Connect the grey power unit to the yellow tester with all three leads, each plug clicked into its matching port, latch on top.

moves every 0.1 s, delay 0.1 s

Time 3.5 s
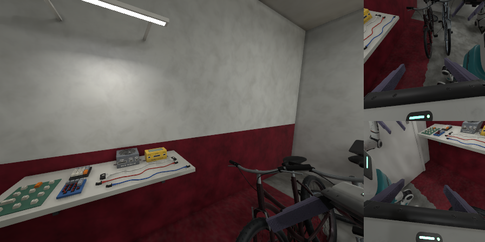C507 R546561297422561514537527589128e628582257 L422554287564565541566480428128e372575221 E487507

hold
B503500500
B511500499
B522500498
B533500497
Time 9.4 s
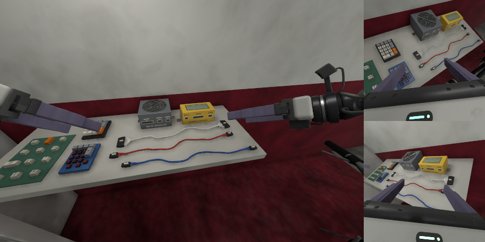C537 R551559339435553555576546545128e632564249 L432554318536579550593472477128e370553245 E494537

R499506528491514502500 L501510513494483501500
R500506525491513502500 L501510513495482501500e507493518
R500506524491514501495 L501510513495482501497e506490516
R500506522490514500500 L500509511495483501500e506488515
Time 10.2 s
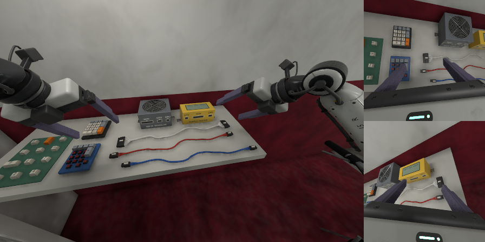C537 R551565360458569559584554496108e621562274 L432562329505588547591476534115e376545261 E494537

R501505514491514499492 L501509509496483501495e508482514
R502506512491514499500e489501514 L501509508496483501500e510483514
R502506511491513499493e494497508 L501508508497482501495e511482514
R502505510491513498500e482491519 L501507507497482502500e512480513
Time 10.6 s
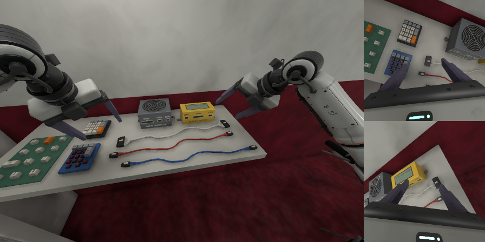C537 R552568366471577556581552471093e614561284 L433567333491591541578481559105e380537267 E494537

R502506510490513497492 L501508507497482502495e513479513
R502506508490513497500 L501508507497482502500e514482513
R503505506491514498493 L502507507498482502495e516481513
R503505505492514498500 L502508506498482502500e517480512
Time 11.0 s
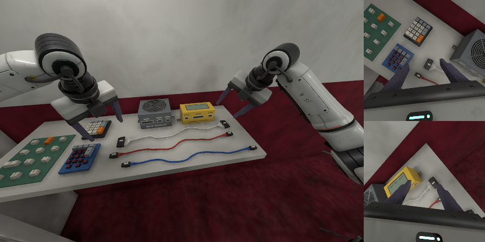C537 R553570370484586548574542448078e605557292 L433570336478592532559486580095e387528273 E494537

R503505505492513497492e485487512 L502508506498483502495e519480512
R502505504491513497500e487482511 L502507506498483502500e521480512
R502505503491513497494e488481511 L503507505498482502497e522482512
R502506502492513497500e487481510 L503507505498482503500e525487513
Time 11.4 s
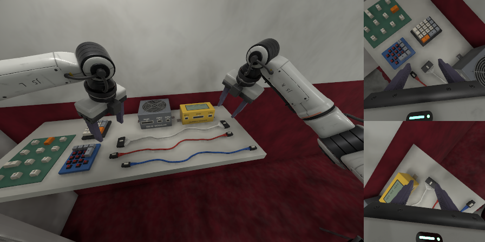C537 R554573372497593538562531428064e598551298 L434574339467592521535491593087e395519279 E494537

R502506501492513496500e486482509 L503507505498482503500e526486512
R502505501492513496500e484482509 L503508504498483503500e528486512
R502506501492513497500e482482509 L503507505498483504500e529491512
R501507501491513497500e481483508 L504507505497482504500e531495512
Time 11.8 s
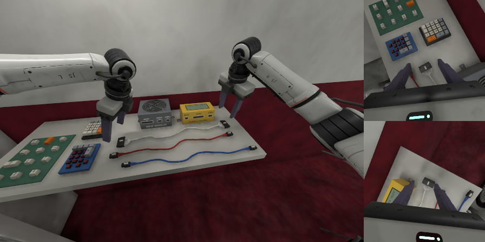C537 R555575373509597525548518414064e592543302 L435577341458591507508496600087e407513284 E494537

R500507501492513496500e479484508 L505507504498483503500e529499512
R500506500494511496500e482488506 L504506504499486503500e523504510
R500505500495508497500e485492504 L503505503498489503500e519506507
R500505500496506498500e486494503 L502505502498491502500e518503506
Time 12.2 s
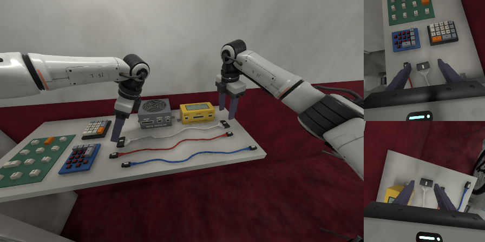C537 R555578373517598511531505405064e583536305 L437580343454588493484499599087e420512290 E494537

R500505500496506498500e487494503 L502504502499492502500e517500504
R500503500498504499500 L502501502500495501500e511499503
hold
R500500500
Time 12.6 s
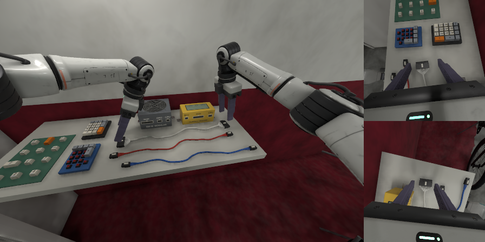C537 R555580373520598505525500403064e578534306 L438581344453587487474500596087e427513292 E494537

L500501500
R500501500500500500496 L500501500500500500474
R499509498 L502507496500501500500
R498518496e507506499 L503514493
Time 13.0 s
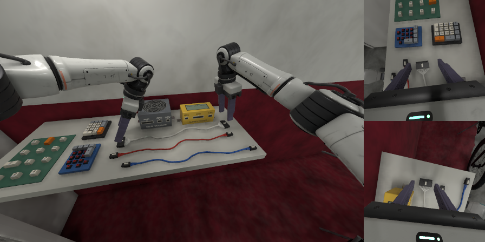C537 R555581373520598505525500403064e578534307 L438582344453587487474500597087e427513292 E494537

R498523496e510507497 L503519494
R497523496 L502520496
R498520498 L501517498
R500515499 L500513500
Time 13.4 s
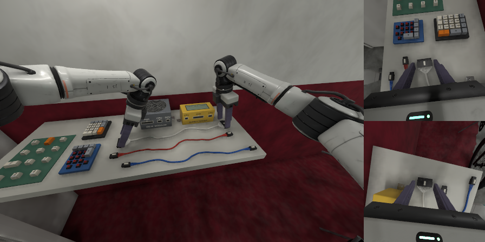C537 R554591371520598505525500403060e581537306 L439590341453587488475500597061e425516292 E494537

R500508500 L500507500
hold
R500500500
R500500500500500501460 L500501500500500500460
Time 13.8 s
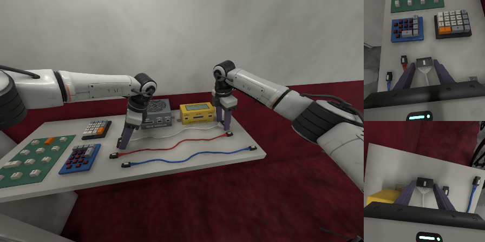C537 R554594371520598505525500403060e581540306 L439593341453587488475500597061e425518293 E494537

R500500500500500501460 L500501500500500500460
R500500500500500500460 L500501500500501500460
R500500500500500500460
R500500500500500500490
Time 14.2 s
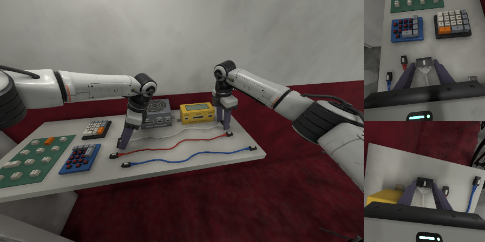C537 R554594371519598505525500403051e582540306 L439593341452587488476500597053e425518293 E494537

R500500500500500500490 L500501500500500500490
R500500500500500500490 L500501500500500500490
L500501500500500500490
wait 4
R500492500 L500492500
R500483500500499500500 L500482500500501500500
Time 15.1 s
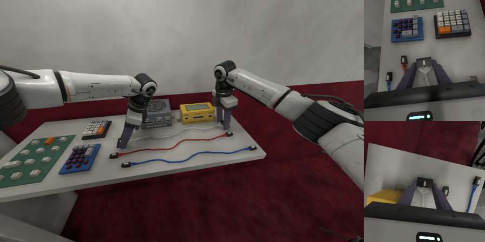C537 R554593371519598505525500403051e582540306 L439592341452587488476500597051e425518293 E494537

R498472499500497500500 L501469501500503500500
R497465498500495500500 L502461502500506500500
R495461496500491500500e499472499 L505459503500511500500
R492462494499487500500e502467495 L507463504500515500500
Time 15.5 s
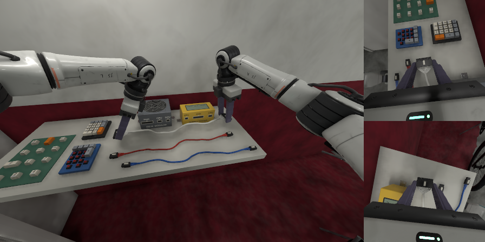C537 R553580370519598506531500405051e581534306 L440578342452587492483500599051e425511291 E494537

R491469492500485500500e504472495 L508472504500517500500
R490480490500484500500e507481495 L509482504500518500500
R489490489499484500500e507486495 L509491504500518500500
R488495489499484501500e508489495 L510496504500518500500
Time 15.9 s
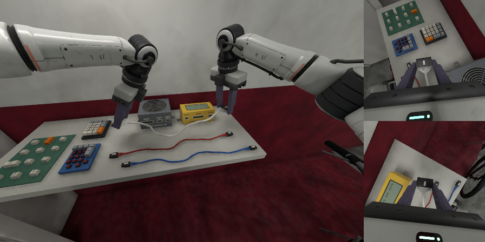C537 R549568366517598511552500415051e583522304 L444567344451587505510500600051e424504287 E494537

R488498488499483501500 L510500504500517499500
R488499487500483501500 L511500503500517499500
R488500487500484500500 L511499503500518500500
R488500487499484500500 L511500503500518500500
